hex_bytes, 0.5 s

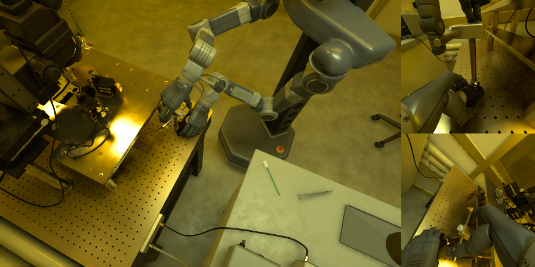R -77 710 458, -14 99 10, -65 -2 -76, 92, tips 35 -5 124, 16 103 124, 5 100 125, -10 40 66, -22 39 59. L -57 862 482, -53 85 -1, 13 9 99, 48, tips 20 -18 125, 19 -85 125, 4 -77 125, -12 -76 121, -27 -76 110. Camera 1665, 2 89 46, 100 -2 0

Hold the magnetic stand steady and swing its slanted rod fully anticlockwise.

7F87D27FF7278103760B175D7F37EC83D7DC80F800800800800800800800800800800800800800800800A6E7E77FE801800800800800800800800800800800800800
